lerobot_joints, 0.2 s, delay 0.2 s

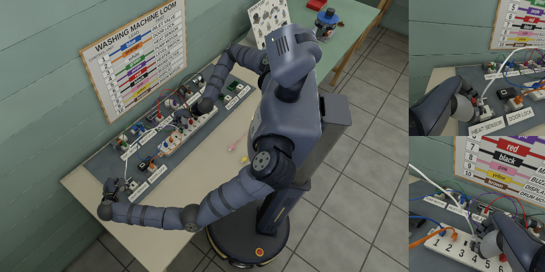R joints 52 50 -92 123 9 -76 126, 461 -160 88, 18 31 -93, 85 -52 -1, 5, tips 15 33 124, 15 61 126, 7 45 62, -10 43 56, -22 42 51. L joints 40 20 -16 49 77 -74 -25, 619 176 87, -32 -58 -75, -88 48 1, 5, tips 14 -32 125, 16 -59 126, 7 -45 63, -10 -43 56, -22 -42 51. Torso joints 783. Base. Camera 218 651 1194, 8 -58 -81, -99 -17 3
{"right_j1.pos": 52.1, "right_j2.pos": 50.4, "right_j3.pos": -92.5, "right_j4.pos": 122.8, "right_j5.pos": 9.4, "right_j6.pos": -76.3, "right_j7.pos": 125.8, "right_grip.pos": 5, "right_thumb_x.pos": 14.9, "right_thumb_y.pos": 33.0, "right_thumb_z.pos": 124.0, "right_index_x.pos": 15.3, "right_index_y.pos": 61.3, "right_index_z.pos": 126.3, "right_middle_x.pos": 6.8, "right_middle_y.pos": 44.7, "right_middle_z.pos": 62.3, "right_ring_x.pos": -10.5, "right_ring_y.pos": 43.2, "right_ring_z.pos": 55.8, "right_little_x.pos": -22.0, "right_little_y.pos": 41.9, "right_little_z.pos": 50.8, "left_j1.pos": 40.3, "left_j2.pos": 19.8, "left_j3.pos": -15.8, "left_j4.pos": 49.3, "left_j5.pos": 77.3, "left_j6.pos": -73.6, "left_j7.pos": -25.0, "left_grip.pos": 5, "left_thumb_x.pos": 14.5, "left_thumb_y.pos": -32.2, "left_thumb_z.pos": 124.7, "left_index_x.pos": 16.4, "left_index_y.pos": -59.2, "left_index_z.pos": 126.2, "left_middle_x.pos": 6.9, "left_middle_y.pos": -45.4, "left_middle_z.pos": 62.8, "left_ring_x.pos": -10.1, "left_ring_y.pos": -43.4, "left_ring_z.pos": 55.5, "left_little_x.pos": -21.9, "left_little_y.pos": -41.7, "left_little_z.pos": 51.1, "t1.pos": 783.3, "forward.pos": 0.0, "left.pos": 0.0, "turn_left.pos": 0.0}

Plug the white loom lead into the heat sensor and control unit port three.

{"right_j1.pos": 52.1, "right_j2.pos": 50.4, "right_j3.pos": -92.5, "right_j4.pos": 122.9, "right_j5.pos": 9.3, "right_j6.pos": -76.4, "right_j7.pos": 125.8, "right_grip.pos": 0, "right_thumb_x.pos": 15.9, "right_thumb_y.pos": 41.7, "right_thumb_z.pos": 122.0, "right_index_x.pos": 16.5, "right_index_y.pos": 51.7, "right_index_z.pos": 123.8, "right_middle_x.pos": 6.7, "right_middle_y.pos": 44.8, "right_middle_z.pos": 63.1, "right_ring_x.pos": -10.7, "right_ring_y.pos": 43.5, "right_ring_z.pos": 55.5, "right_little_x.pos": -21.4, "right_little_y.pos": 41.2, "right_little_z.pos": 51.0, "left_j1.pos": 40.0, "left_j2.pos": 19.9, "left_j3.pos": -15.8, "left_j4.pos": 49.8, "left_j5.pos": 77.2, "left_j6.pos": -73.5, "left_j7.pos": -24.7, "left_grip.pos": 0, "left_thumb_x.pos": 16.4, "left_thumb_y.pos": -43.1, "left_thumb_z.pos": 121.7, "left_index_x.pos": 17.7, "left_index_y.pos": -48.1, "left_index_z.pos": 122.1, "left_middle_x.pos": 6.8, "left_middle_y.pos": -45.5, "left_middle_z.pos": 62.8, "left_ring_x.pos": -10.3, "left_ring_y.pos": -43.7, "left_ring_z.pos": 55.3, "left_little_x.pos": -21.3, "left_little_y.pos": -41.0, "left_little_z.pos": 51.4, "t1.pos": 783.3, "forward.pos": 0.0, "left.pos": 0.0, "turn_left.pos": 0.0}
